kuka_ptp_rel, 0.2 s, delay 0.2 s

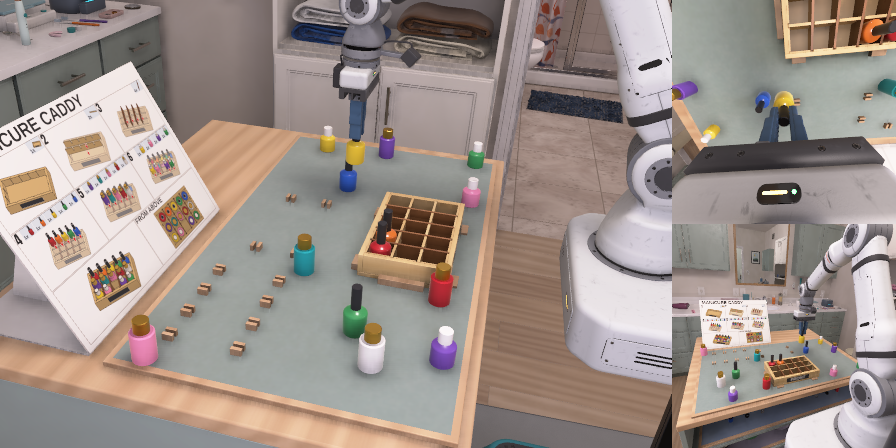R joints 8 21 103 0 56 -7, 562 -67 158, 0 0 -100, 1 100 0, 14. Torso joints 522. Base. Camera 336 1026 601, 20 -84 -50, -97 -25 4

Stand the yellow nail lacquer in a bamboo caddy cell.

PTP_REL {A1 -4.48, A2 -3.05, A3 5.34, A4 0.00, A5 -2.29, A6 4.48}
GRIP(0.0)
